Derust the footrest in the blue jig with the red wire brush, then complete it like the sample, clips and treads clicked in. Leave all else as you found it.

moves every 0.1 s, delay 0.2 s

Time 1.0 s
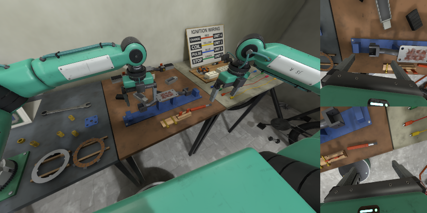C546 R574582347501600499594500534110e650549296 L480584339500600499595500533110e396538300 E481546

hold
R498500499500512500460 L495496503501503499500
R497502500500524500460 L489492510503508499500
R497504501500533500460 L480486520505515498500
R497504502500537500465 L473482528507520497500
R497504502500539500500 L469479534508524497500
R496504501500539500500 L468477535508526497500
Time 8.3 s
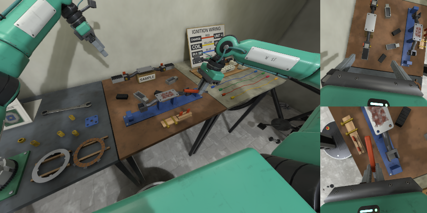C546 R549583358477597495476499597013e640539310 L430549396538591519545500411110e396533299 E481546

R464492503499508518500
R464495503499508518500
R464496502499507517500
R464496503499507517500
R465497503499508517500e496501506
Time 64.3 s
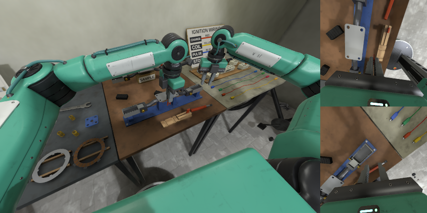C546 R561581373500600500600500490028e635545318 L510580340500600500545500411004e424540310 E481546

L446497511
L449506510e462506487
L455512508500501501500
L467514505
L480512503
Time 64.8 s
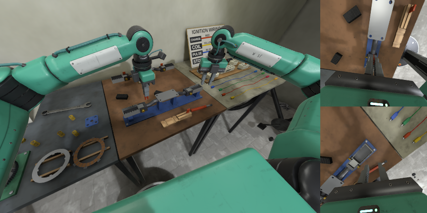C546 R561581373500600500600500490028e635545318 L483579345500600500545500411004e403540304 E481546

L491507501
hold
hold
hold
L500502498502499500500
L500505497503499501500
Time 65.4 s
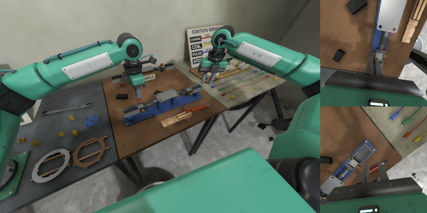C546 R561581373500600500600500490028e635545318 L476583347499600500545500410004e396543301 E481546

L500510496
L501513496
L501514497
L500513498
L500513499498500499500
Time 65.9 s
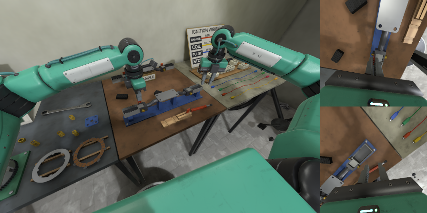C546 R561581373500600500600500490028e635545318 L476587346498600503545503411004e395545301 E481546

L499513500496500498500
L499515499497500498500
L499520499
L500522498
hold
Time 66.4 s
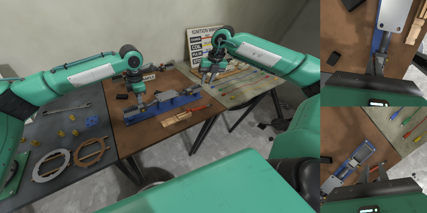C546 R561581373500600500600500490028e635545318 L476591347501600500545500411004e395549301 E481546

hold
hold
L500516498
L500511499
L500505499e502499501
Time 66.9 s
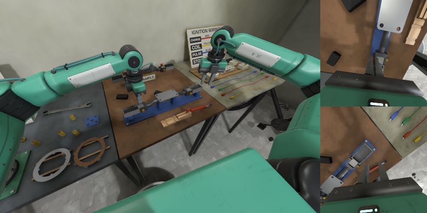C546 R561581374500600500600500490028e635546319 L476591347501600501545500411004e395549302 E481546

L500501499
L500498499
L500496499
hold
hold
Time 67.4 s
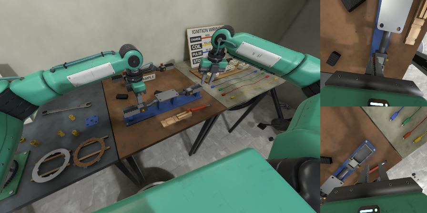C546 R561581373500600500600500490028e635545318 L476591346501600500545499411004e395548301 E481546

L500503499
R499499497500501500500 L500509499
R495502493500505500500 L500505499
R489505487500512500500 L500501499
R480509476500522500500 L500500499
R473512465500531500500e497498503 L500499499500500500514
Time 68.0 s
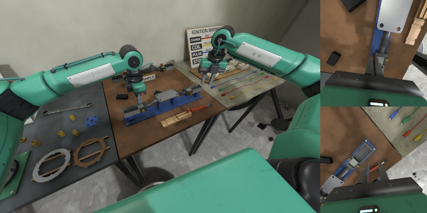C546 R561581372500600500599500487028e635546318 L476592347501600500545500411004e395549301 E481546

R468514458500536500500e497496504
R467514457500538501500 L500498499
R468514457500538501500 L500491498
R470513459500536501500 L497482498500498501540
R477510469500528500500 L488477499500489501540
